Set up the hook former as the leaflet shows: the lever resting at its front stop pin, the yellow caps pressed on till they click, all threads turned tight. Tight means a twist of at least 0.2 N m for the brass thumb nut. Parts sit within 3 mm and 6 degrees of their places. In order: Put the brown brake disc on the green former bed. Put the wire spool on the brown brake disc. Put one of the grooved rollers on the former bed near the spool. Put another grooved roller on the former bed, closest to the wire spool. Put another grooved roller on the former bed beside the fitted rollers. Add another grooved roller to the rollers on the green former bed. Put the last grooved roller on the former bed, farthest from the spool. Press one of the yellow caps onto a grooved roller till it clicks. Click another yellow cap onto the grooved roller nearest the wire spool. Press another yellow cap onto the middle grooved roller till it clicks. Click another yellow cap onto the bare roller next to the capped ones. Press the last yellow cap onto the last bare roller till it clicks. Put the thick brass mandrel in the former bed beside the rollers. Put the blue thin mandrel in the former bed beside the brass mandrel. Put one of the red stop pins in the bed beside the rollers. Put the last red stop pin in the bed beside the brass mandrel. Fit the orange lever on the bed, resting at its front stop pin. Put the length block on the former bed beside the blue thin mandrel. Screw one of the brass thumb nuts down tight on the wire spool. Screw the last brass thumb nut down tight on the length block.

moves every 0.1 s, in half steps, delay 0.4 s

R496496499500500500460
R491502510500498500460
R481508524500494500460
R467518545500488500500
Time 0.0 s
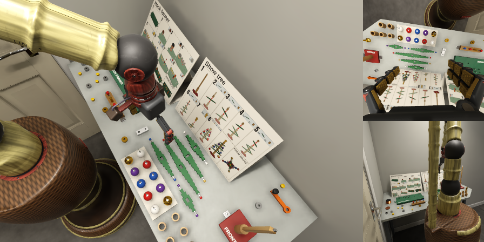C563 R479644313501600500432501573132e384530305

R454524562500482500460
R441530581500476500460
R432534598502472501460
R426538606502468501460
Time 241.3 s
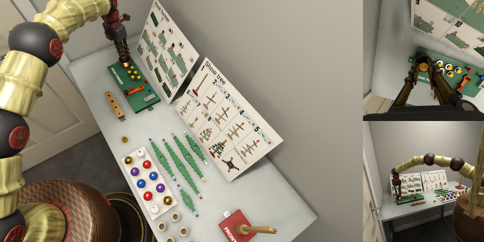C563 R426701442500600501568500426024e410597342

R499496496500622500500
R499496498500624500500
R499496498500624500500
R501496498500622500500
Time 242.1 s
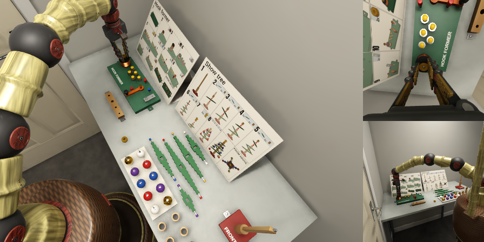C563 R426701442500600500413500451024e410598343

R500496500502622501500
R502496501502624499500
R502496501502624499500
R502496501502622499500
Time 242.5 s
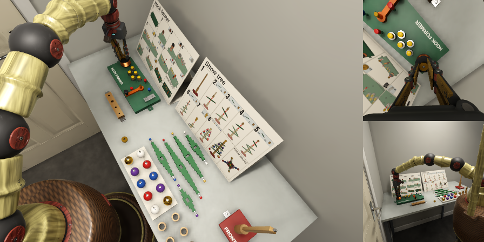C563 R426701442501600500407500537024e410598343

R502496499502622499500
R502496499502624499500
R502496499501624498500
R502496499501622498500
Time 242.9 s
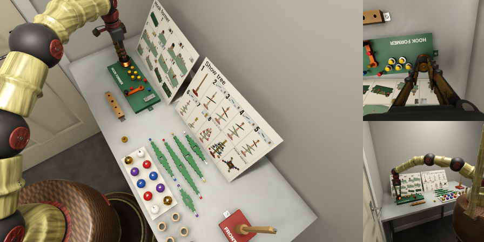C563 R426701442500600500471500596024e410598343

R502496499501622498500
R503496497502624499500
R503496497502616499510
R503496497501576498509
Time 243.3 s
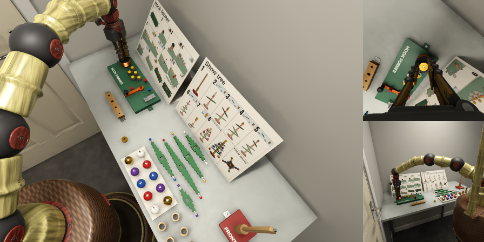C563 R426701442500600500556500583024e410598343

R503496497501534498500
hold
hold
hold
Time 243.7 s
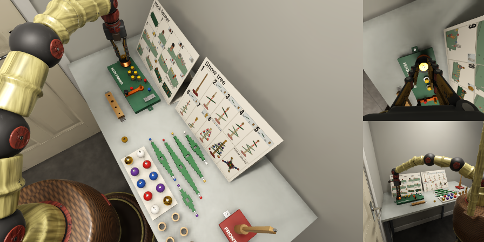C563 R426701442500600500599500513024e410598343

hold
hold
hold
hold
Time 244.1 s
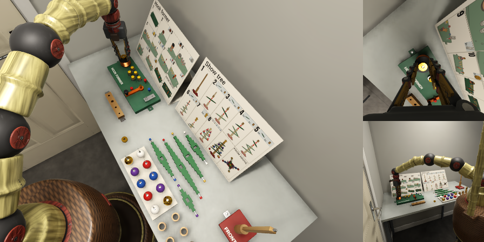C563 R427701442500600501600500505033e410598343

R501496496500450500500
R501496496500402500500
R499496496500380500500
R499494496500378500500
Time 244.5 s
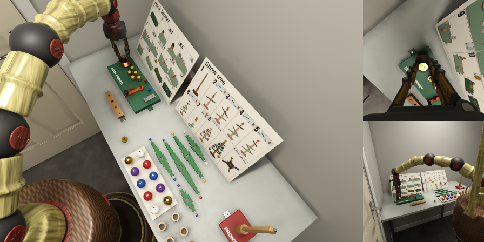C563 R426701442501600501600499506033e410597343

R499494496500378500500
R499494496500378500500
R499496496500378500500
R501496496500378500500
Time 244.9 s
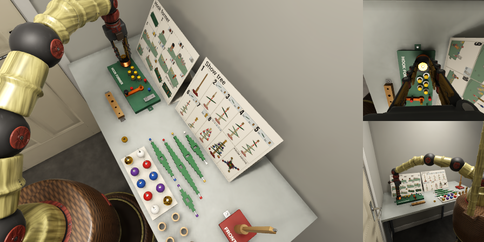C563 R426701442501600501566499575033e410597342

R501496496500378500500
R501496496500378500500
R499496496500378500500
R499496496500378500500
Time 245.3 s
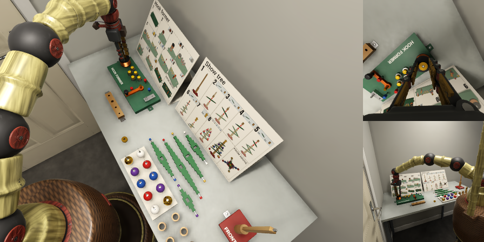C563 R426701442501600501484499599033e410597342

R499494496500378500500
R499494498500378500500
R501496498500378500500
R501496496500380500500
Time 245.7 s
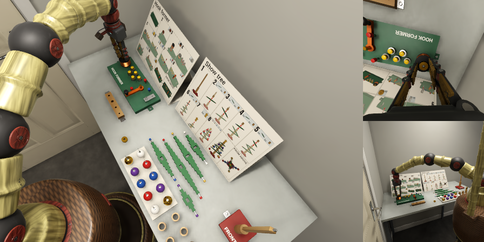C563 R426701442501600501413500549033e410597342

R499496496500380500500
R499496496500378500500
R499496496500378500500
R499496496500378500500
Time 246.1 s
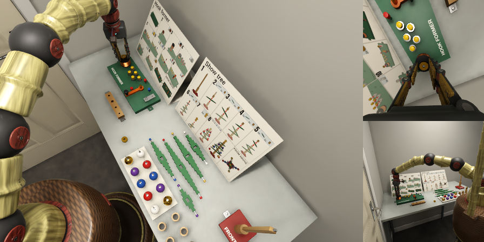C563 R426701442500600501407500464033e410597342

R499496496500378500500
R499496496500378500500
R501494498500378500500
R501494498502378501500
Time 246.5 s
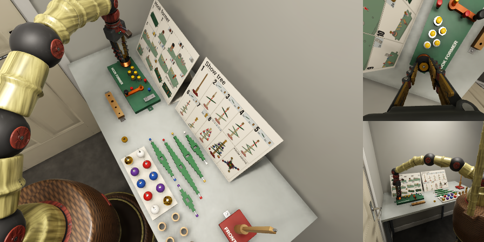C563 R426701442500600500469500405033e410598343

R499496496502378501500
R500496494500386500467
R499496496500420500500
R499496498500458500500
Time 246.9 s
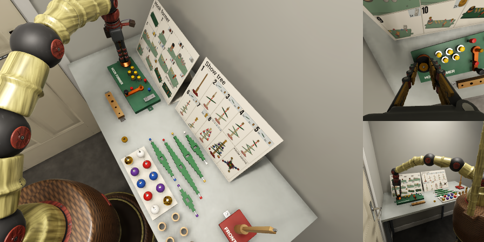C563 R426701442500600500555500416033e410598343

hold
R501496496500496500500
hold
hold
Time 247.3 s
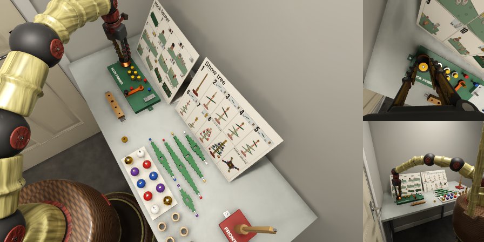C563 R426701442501600500592500461032e410598343

hold
hold
R501494496500550500500
R501494496501600498500
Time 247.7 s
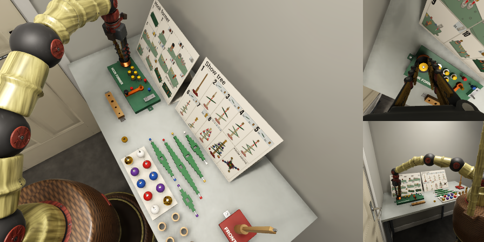C563 R426701442500600500593500463025e410598343

R501494496501622498500
R501494496501624498500
R501494496500624500500
R501494496500622500500
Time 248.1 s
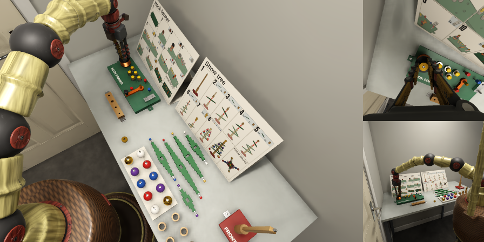C563 R426701442500600500575500434024e410598343

R501494496501622498500
R501494496501624498500
R501494496501624498500
R501494496502622501500
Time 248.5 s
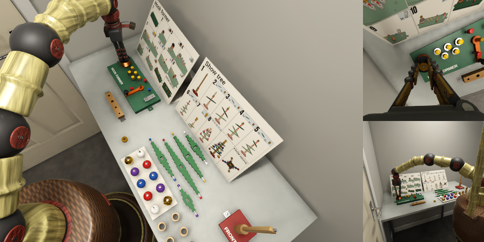C563 R426702442500600500495500400024e410598343

R501494498502622501500
R501494498502622499500
R501494498501624498500
R501494498500624500500
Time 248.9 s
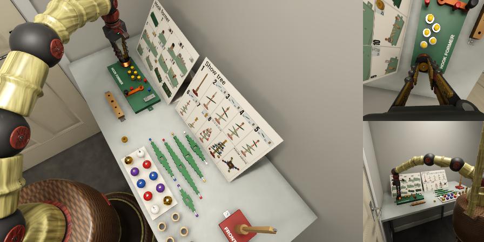C563 R426702442500600500419500441024e410597343

R501494498500622500500
R501494498502622499500
R501494498502624499500
R501494498501624498500
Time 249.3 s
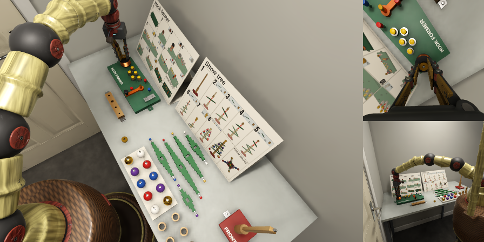C563 R426702442500600500404500527024e410598343

R501494498501622498500
R502494499501622498500
R502494499501622498500
R502494499502624499500
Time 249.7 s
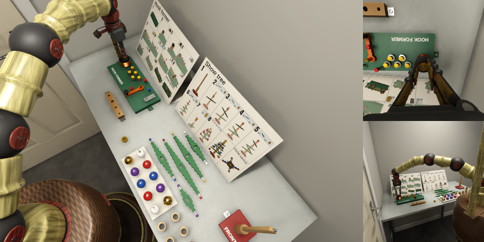C563 R426702442500600500460500592024e410598343

R502494499502624499500
R502494499501622498500
R502494499501622498500
R502494499501616498510
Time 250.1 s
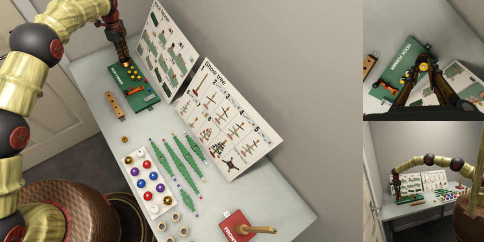C563 R426702442500600500547500588024e410598343

R502494499501576498509
R502494499501534498500
hold
hold
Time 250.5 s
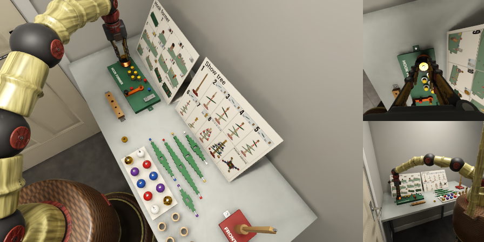C563 R426702442500600500598500521024e410598343

hold
hold
hold
hold
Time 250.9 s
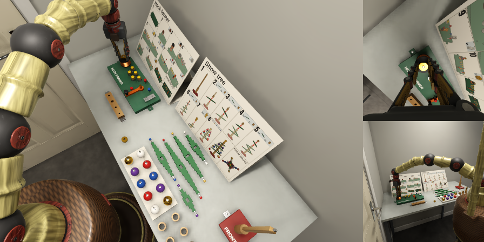C563 R427702442500600500600500506032e410598343

hold
hold
R501496496502452501497
R499496496502406501500
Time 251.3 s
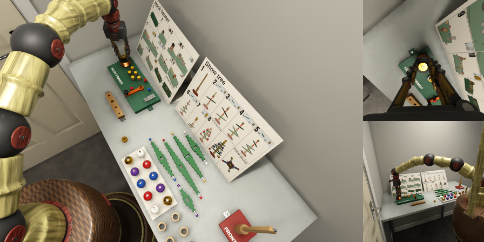C563 R426702442500600500600500506033e410598343

R499496496500386500500
R499496496500384500500
R501496496500384500500
R501496496500384500500
R499496496500384500500
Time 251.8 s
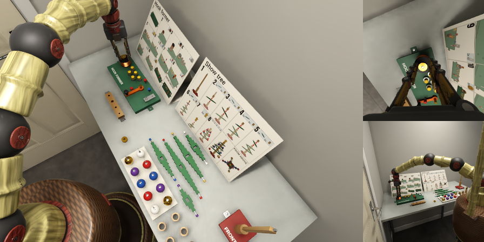C563 R426702442500600501588499547033e410598343

R499496496500384500500
R499494496500384500500
R499494496500384500500
R499496496500384500500
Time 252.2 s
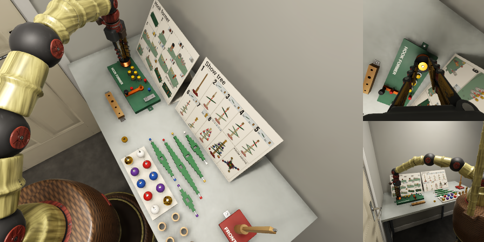C563 R426702442501600501523499597030e410598343

R501496496500384500500
R501496496500384500500
R501496496500384500500
R499496496500384500500
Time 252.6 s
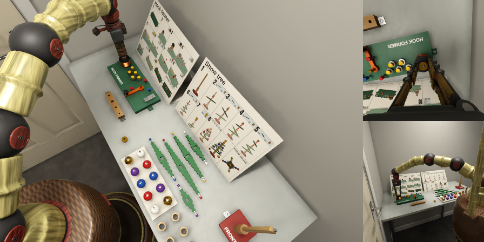C563 R426702442501600501442500581030e410597342

R499496496500384500500
R499494496500384500500
R499496496500384500500
R499496496500384500500
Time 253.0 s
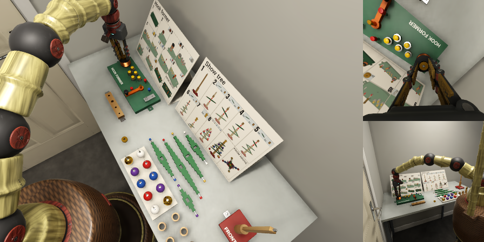C563 R426702442500600501401500511030e410597342

R499496496500384500500
R501494498500384500500
R501496498500390500500
R499496496500430500500
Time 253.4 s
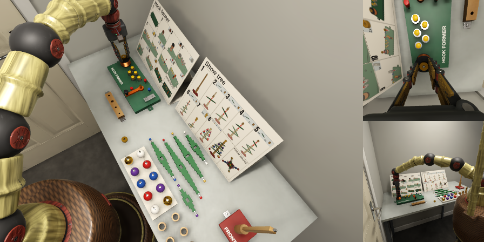C563 R426702442500600501426500433030e410598343

R499496496502474501500
hold
hold
R499496496500500500470
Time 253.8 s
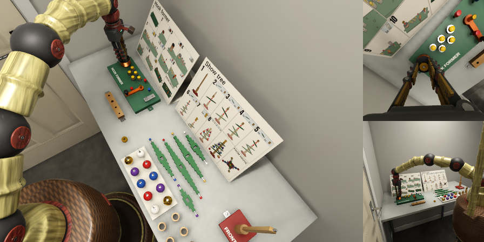C563 R426702442500600500497500400030e410598343

hold
hold
hold
hold
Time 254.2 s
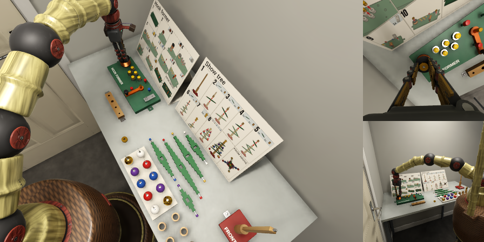C563 R426702442500600501502501400030e410598343

hold
hold
hold
R501494496500508500500
R501494496500548500500
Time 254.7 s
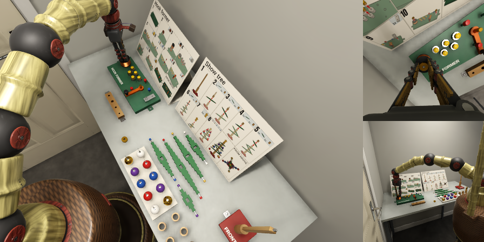C563 R426702442500600501501501400025e410598343

R501494496501590498500
R501494496501612498500
R499494498500616500500
R501494498502618501500
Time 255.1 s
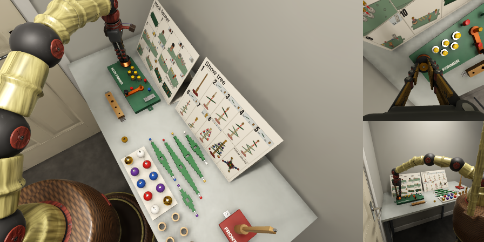C563 R426702442500600500496500400024e410598343

R501494498502618501500
R501494498502616499500
R501494498501616498500
R501494498501618498500
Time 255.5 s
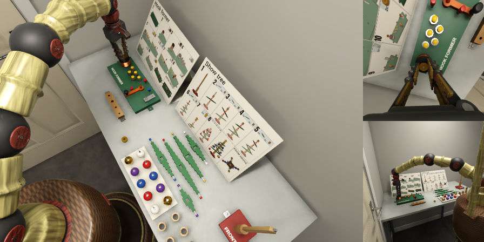C563 R426702442500600500425500434024e410598343

R501494498502618499500
R501494498502616499500
R501494498502614499500
R501494498502602499500
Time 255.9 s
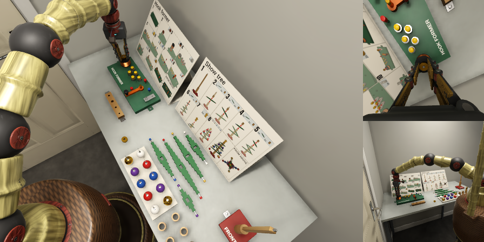C563 R426702442500600500401500513024e410598343

R502494499502588499500
R502494499501574498500
R502494499500562500500
R502494499502552501500
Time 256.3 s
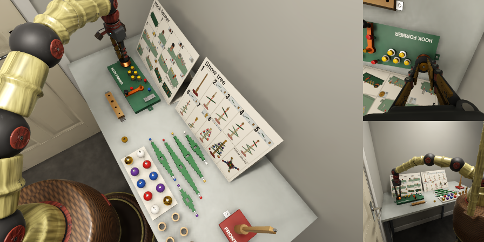C563 R426702442500600500443500582024e410598343

R502494499502542499500
R502494499501534498500
R502494499501528498500
R502494499
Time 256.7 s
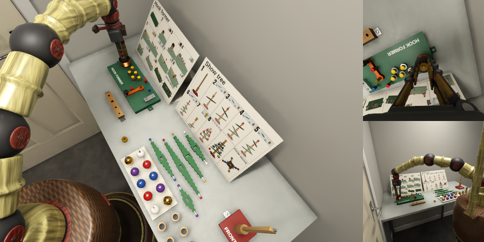C563 R426702442500600500490500599024e410598343

R502494499502506499500
hold
hold
R502494499502530501500
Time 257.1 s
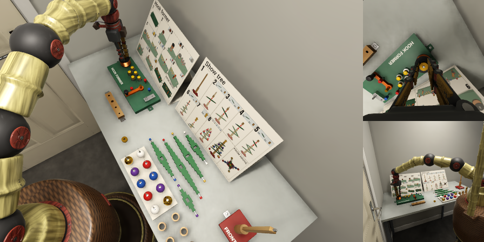C563 R426702442500600500512500599024e410598343

R502494499502558499500
R504494499501572498500
R505494497501574498500
R505494497501574498500
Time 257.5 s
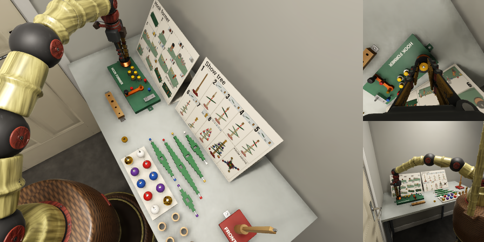C563 R426702442500600500515500599024e410598343

R503494497501574498500
R505494495501576498500
R503494497502572501500
R502494499502544499500
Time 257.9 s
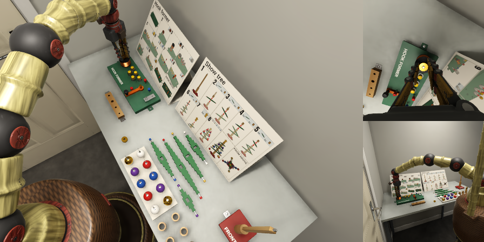C563 R426702442500600500560500580024e410598343

R502494499501518498500
hold
hold
R499496496500500500500
